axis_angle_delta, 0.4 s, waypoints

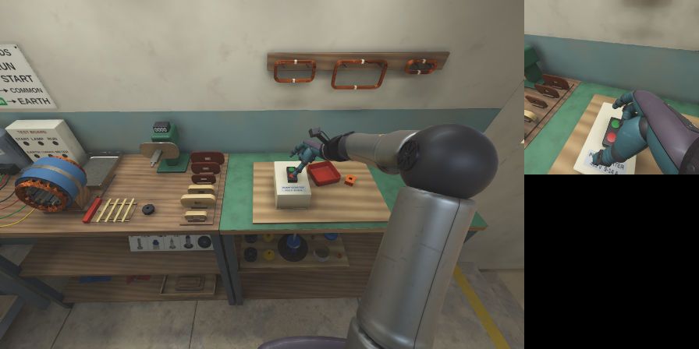R 662 82 182, -5 59 -81, 100 7 0, 59, tips 15 -4 124, 16 97 126, 6 44 74, -10 40 66, -22 39 60. Camera 25 158 730, 72 4 -69, 6 -100 0

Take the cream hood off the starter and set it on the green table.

position: 2.0 -0.2 -3.7; gripper: 5.9; thumb: 0.0 0.0 0.0; index: 0.0 0.0 0.0; middle: 0.0 0.0 0.0; ring: 0.0 0.0 0.0; little: 0.0 0.0 0.0
